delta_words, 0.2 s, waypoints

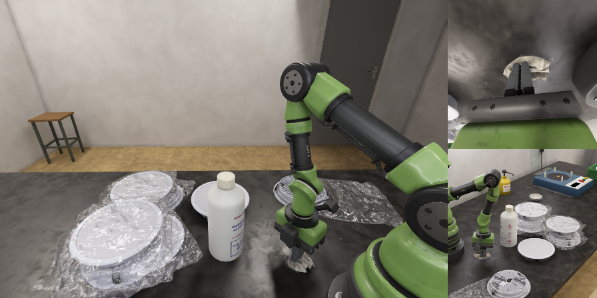R 168 425 337, 2 100 -3, 62 -4 -79, 2. Camera 439, 0 43 90, 100 0 0

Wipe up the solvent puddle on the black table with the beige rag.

R left 5 down 2 near 12 close 2
